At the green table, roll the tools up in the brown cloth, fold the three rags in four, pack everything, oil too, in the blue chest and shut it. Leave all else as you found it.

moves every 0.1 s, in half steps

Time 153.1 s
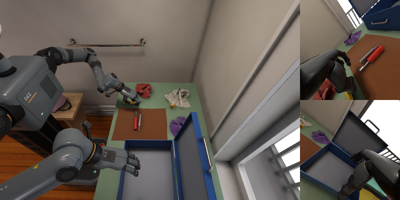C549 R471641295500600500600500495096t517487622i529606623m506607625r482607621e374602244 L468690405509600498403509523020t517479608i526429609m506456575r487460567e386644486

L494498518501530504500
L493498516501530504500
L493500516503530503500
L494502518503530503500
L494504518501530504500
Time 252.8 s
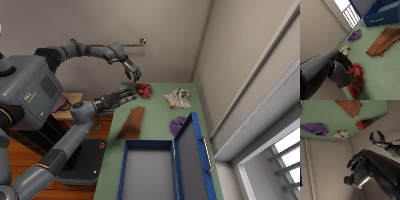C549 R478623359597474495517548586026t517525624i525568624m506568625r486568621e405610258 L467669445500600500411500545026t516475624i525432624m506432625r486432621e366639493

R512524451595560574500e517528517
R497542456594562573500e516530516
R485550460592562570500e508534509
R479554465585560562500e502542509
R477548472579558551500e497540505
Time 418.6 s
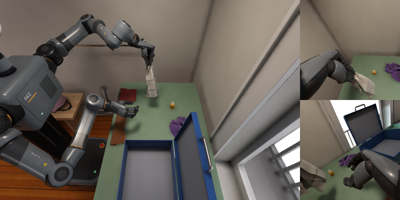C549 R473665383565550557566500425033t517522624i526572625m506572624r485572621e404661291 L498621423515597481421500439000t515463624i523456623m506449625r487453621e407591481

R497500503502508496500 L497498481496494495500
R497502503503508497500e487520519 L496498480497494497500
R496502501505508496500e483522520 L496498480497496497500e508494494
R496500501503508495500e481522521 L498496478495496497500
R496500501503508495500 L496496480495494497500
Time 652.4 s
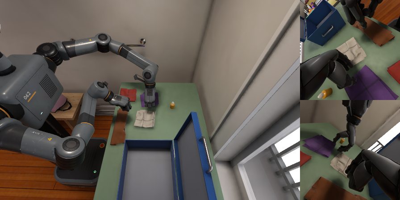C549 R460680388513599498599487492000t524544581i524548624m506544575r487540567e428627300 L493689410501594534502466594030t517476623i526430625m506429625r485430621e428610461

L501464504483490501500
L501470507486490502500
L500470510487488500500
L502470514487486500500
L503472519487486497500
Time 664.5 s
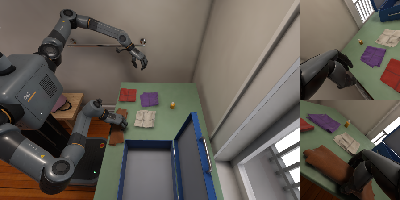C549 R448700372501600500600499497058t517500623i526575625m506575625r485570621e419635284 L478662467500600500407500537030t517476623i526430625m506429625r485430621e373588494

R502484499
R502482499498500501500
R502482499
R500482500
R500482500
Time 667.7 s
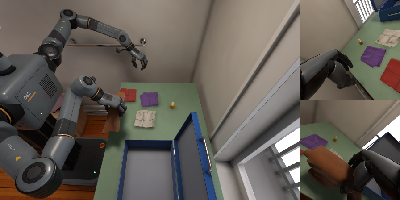C549 R454653367500600500600500496058t517500623i526575625m506575625r485570621e422613277 L478662467500600500407500537030t517476623i526430625m506429625r485430621e373588494

R521470472
R523480465
R527486457
R528488453
R532488448
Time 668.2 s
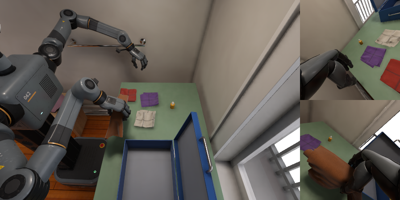C549 R461649356500600500600500497058t517500623i526575625m506575625r485570621e416610269 L478662467500600500407500537030t517476623i526430625m506429625r485430621e373588494

R532490442
R533490439
R534490438e464484463
R534494438e463482465
R536494437e463484471
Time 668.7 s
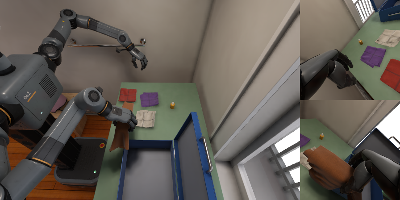C549 R470647340500600500600500497058t517500623i526575625m506575625r485570621e406606259 L478662467500600500407500537030t517476623i526430625m506429625r485430621e373588494

R537496438
R535496442
R535496445
R535498445
R535500442
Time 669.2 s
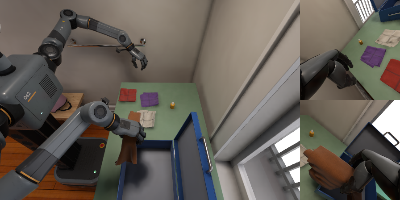C549 R480647324500600500600500497058t517500623i526575625m506575625r485570621e399604254 L478662467500600500407500537030t517476623i526430625m506430625r485430621e373588494

R537500441
R538502440
R538504440
R538504442
R538504445e497492500
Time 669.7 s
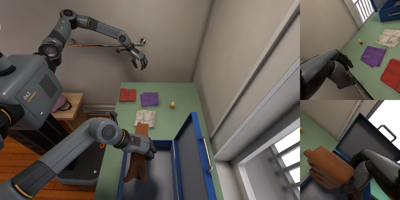C549 R490648309500600500600500497058t517500623i526575625m506575625r485570621e395604251 L478662467500600500407500537030t517476623i526430625m506429625r485430621e373588494

R537504448
R536506452
R534508459
R533508465
R528514471
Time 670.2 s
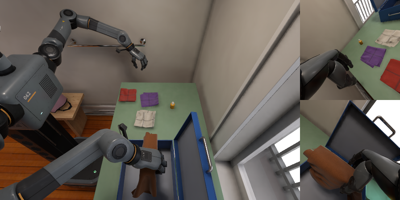C549 R499650297500600500600500497058t517500623i526575625m506575625r485570621e396604252 L478662467500600500407500537030t517476623i526430625m506429625r485430621e373588494

R525524477
R522530482
R518536485
R515538490
R512536490
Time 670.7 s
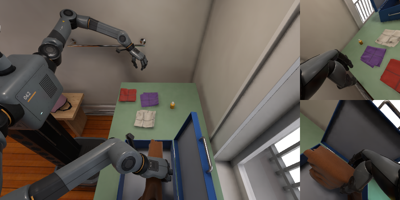C549 R505659293500600500600500497058t517500623i526575625m506575625r485570621e399608254 L478662467500600500407500537030t517476623i526430625m506429625r485430621e373588494

R508526494
hold
R500500500
hold
hold
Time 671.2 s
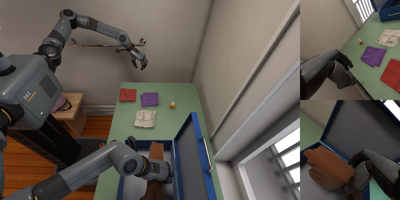C549 R506662292500600500600500497058t517500623i526575625m506575625r485570621e399610254 L478662467500600500407500537030t517476623i526430625m506429625r485430621e373588494

hold
R502508499 Le497510500
R503516497
R502516499
R502508499
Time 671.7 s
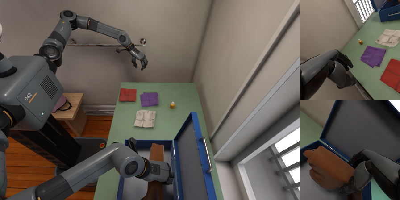C549 R506665292500600500600500497058t517500623i526575625m506575625r485570621e399612254 L478662467500600500407500537030t517476623i526430625m506430625r485430621e373589494

R500506500r500497499
hold
hold
Rr500498500
hold
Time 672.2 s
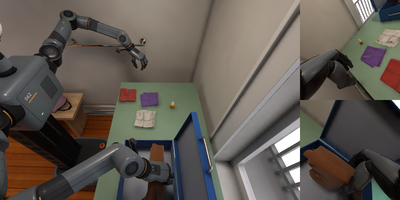C549 R506666292500600500600500497058t517500623i526575625m506575625r485570621e400613254 L478662467500600500407500537030t517476623i526430625m506429625r485430621e373589494

hold
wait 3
R500500500
R500502497
R500504497
R499508496
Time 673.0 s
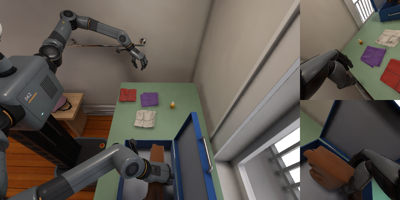C549 R507667292500600500600500497058t517500623i526575625m506575625r485570621e400613254 L478662467500600500407500537030t517476623i526430625m506429625r485430621e373589494

R499512496
R501514494
R501516494
R499520493
R499522493
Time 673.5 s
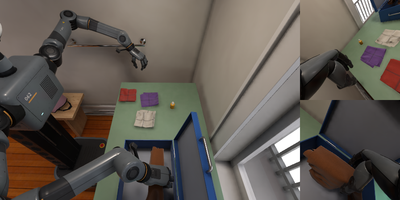C549 R507672290500600500600500497058t517500623i526575625m506575625r485570621e399615254 L478662467500600500407500537030t517476623i526430625m506429625r485430621e373589494

R499524493502500499500
R499524493
R499524493
R500522497
R499524498
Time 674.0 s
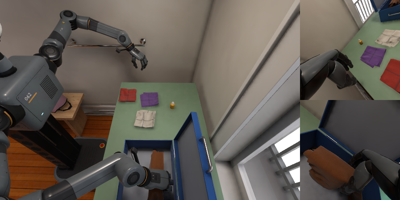C549 R507678288500600500600500497058t517500623i526575625m506575625r485570621e399618254 L478662467500600500407500537030t517476623i526430625m506429625r485430621e373589494

R496524498
R493522498501500502500
R489520499500500503500
R484520500500500503500
R483516501501500504500
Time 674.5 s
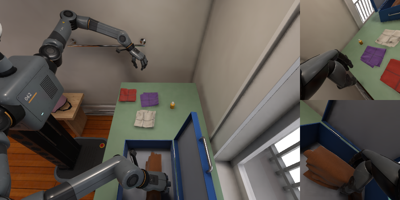C549 R504685288498600500600502497058t517500623i526575625m506575625r485570621e398620254 L478662467500600500407500537030t517476623i526430625m506429625r485430621e373589494

R481512503499500506500
R478510505499500506500
R475508505501500507500
R474506506502500509500
R474508506501500507500
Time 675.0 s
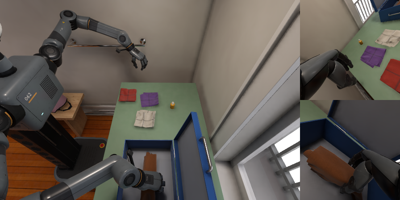C549 R498687289492600501600508497058t517500623i526575625m506575625r485570621e396620253 L478662467500600500407500537030t517476623i526430625m506429625r485430621e373589494

R477508506499500508500e497488497
R478508505499500508500
R478508505501500507500
R477510506501500507500
R477508506501500507500
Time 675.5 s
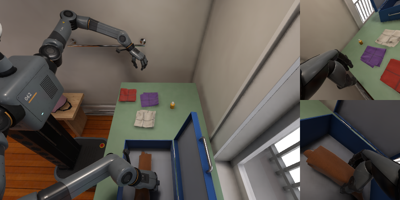C549 R491690291485599501599515497058t517500623i526575625m506575625r485570621e395618252 L478662467500600500407500537030t517476623i526430625m506429625r485430621e373589494

R475510505501500507500
R477510506501500507500
R478510505501500507500
R481510505501500507500
R481510505501498507500
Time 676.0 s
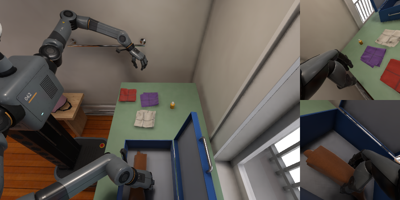C549 R485693292479598501598521497058t517500623i526575625m506575625r485570621e394618251 L478662467500600500407500537030t517476623i526430625m506429625r485430621e373589494

R482508507
R485506504500500503500
R488504502500502503500
R491504502501500504500
R493504501
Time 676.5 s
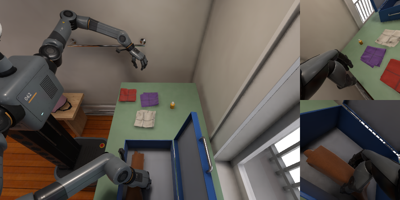C549 R482695293476597501597524497058t517500623i526575625m506575625r485570621e393618251 L478662467500600500407500537030t517476623i526430625m506430625r485430621e373589494

R496500501
hold
R498498501
hold
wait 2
R500500500499500498500
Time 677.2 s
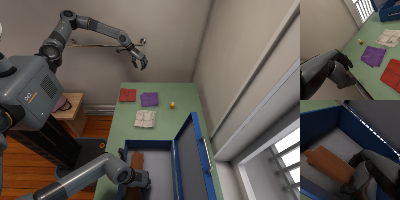C549 R482695293476597501597524497058t517500623i526575625m506575625r485570621e393618251 L478662467500600500407500537030t517476623i526430625m506430625r485430621e373589494

R497502500499500496500
R496506501501500494500
R494506499499502493500
R494506502499502493500
R494506502499500493500
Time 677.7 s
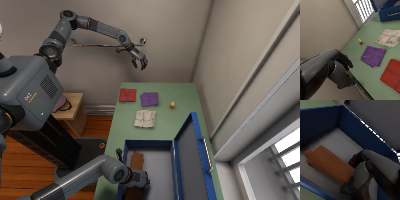C549 R481697294482598500598518496058t517500623i526575625m506575625r485570621e391619250 L478662467500600500407500537030t517476623i526430625m506430625r485430621e373589494

R496504501501500494500
R496502501502500496500
R497502500500500497500
hold
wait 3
Rt501520500i499493499m500496499r500500499
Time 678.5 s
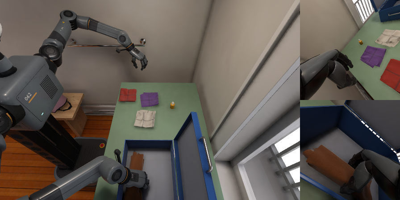C549 R480698294484599500599516496058t517500623i526575625m506575625r485570621e389620249 L478662467500600500407500537030t517476623i526430625m506430625r485430621e373589494

Rt500511501i500504501m500506500r499509501
Rt500500501i502516501m500517500r498519501
Rt500495500i502519499m500519499r498517501
Ri502516499m500515499r499516499
Ri501507499m500507499r499510499
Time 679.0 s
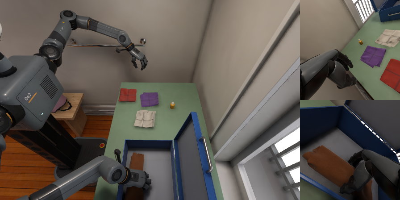C549 R480698294485599500599515496080t516498624i528595625m506595625r484590622e389620249 L478662467500600500407500537030t517476623i526430625m506429625r485430621e373589494

Rm500502500
Ri500499500
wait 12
R500496500
R500490500
R500480500500500503500
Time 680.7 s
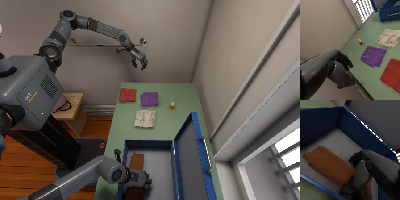C549 R480697294484599501599516496083t516497624i528596625m506597625r483596621e389619249 L478662467500600500407500537030t517476623i526430625m506429625r485430621e373589494

R500472500499500506500
R500464500
R500460500500500503500
R501460502
R501460502501498502500
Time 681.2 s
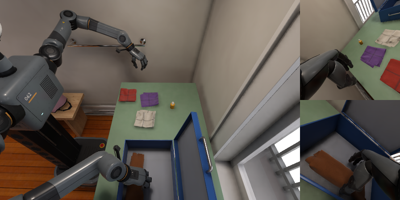C549 R480688294482598500598518496083t516497624i528596625m506597625r483596621e389615249 L478662467500600500407500537030t517476623i526430625m506430625r485430621e373589494

R501460502
R503458503500496500500
R503460503499496498500
R504458505500494497500
R505458506500494497500e499478498
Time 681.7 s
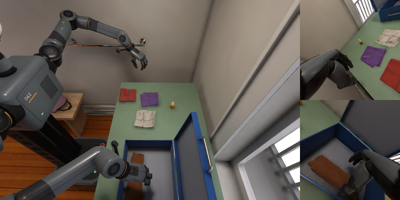C549 R481677295483598500598517500083t516497624i528596625m506597625r483596621e388611248 L478662467500600500407500537030t517476623i526430625m506430625r485430621e373589494

R505460506500492497500
R508460506499492496500
R506462508501492494500
R506464508501492494500
R505470506501492494500
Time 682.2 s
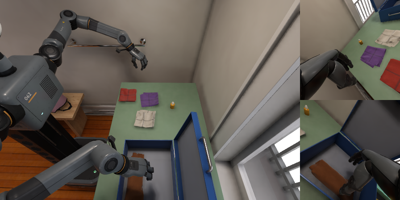C549 R483667297487599499599513507083t516497624i528596625m506597625r483596621e388606248 L478662467500600500407500537030t517476623i526430625m506429625r485430621e373589494

R504478505501494494500
R503486503
R501492502502498499500
hold
R500500500500500500500
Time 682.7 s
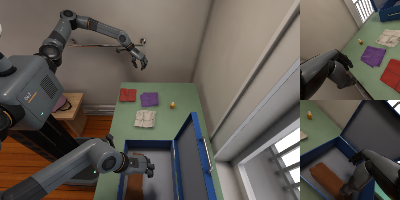C549 R483663297489599499599511510083t516497624i528596625m506597625r483596621e387605248 L478662467500600500407500537030t517476623i526430625m506429625r485430621e373589494

hold
B501500500
B510500500
B525500500
B538500500
B543500500
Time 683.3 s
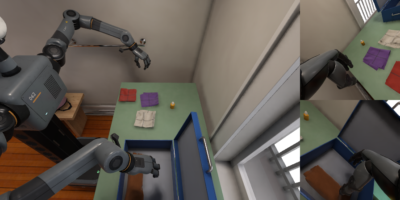C549 R492662297490599499599510510083t516497624i528596625m506597625r483596621e396605247 L486661467501600500407501537030t517476623i526430625m506430625r485430621e382589494

B538500500
B524500500
hold
R484490500
hold
